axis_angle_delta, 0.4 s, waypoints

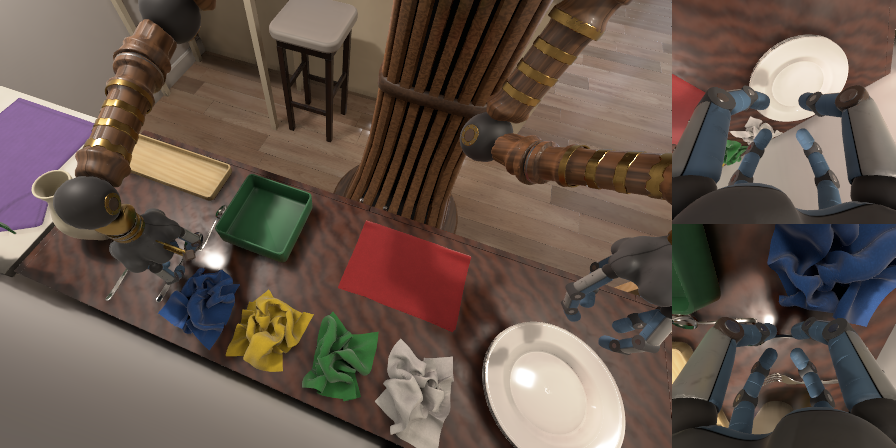R 694 -439 43, -8 0 -100, 71 -71 -5, 35, tips 0 -27 179, 27 0 179, 0 27 179, -27 0 179. L 543 398 188, 37 0 -93, -14 99 -6, 60, tips 0 40 179, 39 0 179, 0 -39 179, -40 0 179. Base. Camera 817 0 745, -44 -15 -88, -36 93 2

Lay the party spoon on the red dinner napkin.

right position: 0.0 0.0 -2.1; gripper: 3.6; thumb: 0.0 0.0 0.0; index: 0.1 0.0 0.0; middle: 0.0 0.1 0.0; ring: 0.0 0.0 0.0
left gripper: 6.0; thumb: 0.0 0.0 0.0; index: 0.0 0.0 0.0; middle: 0.0 0.0 0.0; ring: 0.0 0.0 0.0
base: 0.0 0.0 0.0
